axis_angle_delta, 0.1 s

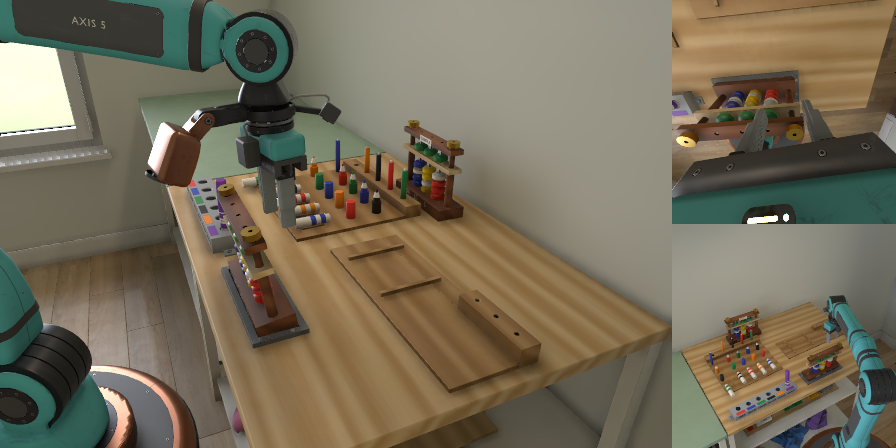R 422 -256 955, 2 -3 -100, -4 -100 2, 49. Base. Camera 134 -838 1258, 49 74 -45, 83 -56 -1

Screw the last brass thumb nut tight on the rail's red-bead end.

position: -1.1 2.7 0.3; rotation: -0.10 -0.05 0.99 26.7
base: 0.0 0.0 0.0
